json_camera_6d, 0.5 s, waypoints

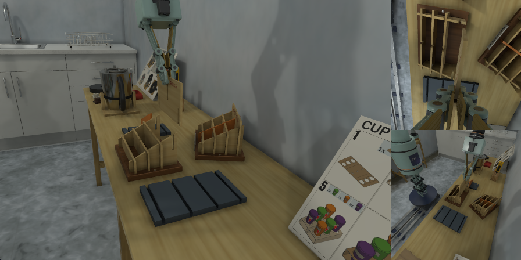R -84 -161 814, 14 99 3, 90 -14 40, 5. Base. Camera 440, 4 -93 -38
{"arm": {"position": [-0.084, -0.161, 0.814], "rotation": [-0.402, 0.034, 0.915, 0.904, -0.142, 0.402], "gripper": 0.005}, "base": [0.000, 0.000, 0.000]}

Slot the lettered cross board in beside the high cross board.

{"arm": {"position": [-0.103, -0.139, 0.841], "rotation": [-0.405, 0.018, 0.914, 0.906, -0.128, 0.404], "gripper": 0.000}, "base": [0.000, 0.000, 0.000]}
